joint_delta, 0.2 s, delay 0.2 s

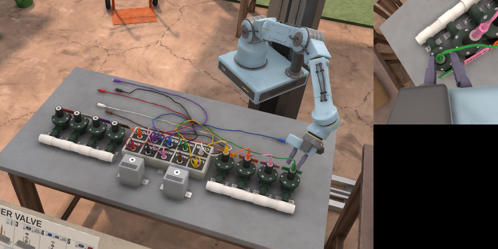R joints -82 61 -23 58 -37 48 62, 389 680 128, 65 19 -73, 27 -96 -1, 27. Torso joints 522. Base. Camera 1264 1303 1268, -39 -60 -69, -85 52 3

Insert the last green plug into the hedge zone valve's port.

R495470510504507533482500
